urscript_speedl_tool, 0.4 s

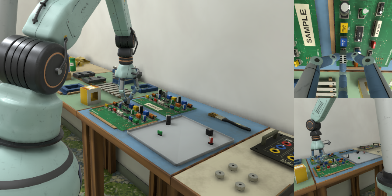R -78 365 1104, 3 100 -3, -98 2 -18, 14, tips 0 -16 146, 14 8 146, -12 7 146. Base. Camera 411, 1 31 95, 100 -3 0

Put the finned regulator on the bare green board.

speedl(in_tool([0.003, 0.001, 0.014, 0.02, 0.01, 0.08]), a=5)
rq_move(255)
set_thumb([0.000, 0.000, 0.000])
set_index([0.000, 0.000, 0.000])
set_middle([0.000, 0.000, 0.000])
set_base([0.000, 0.000, 0.000])
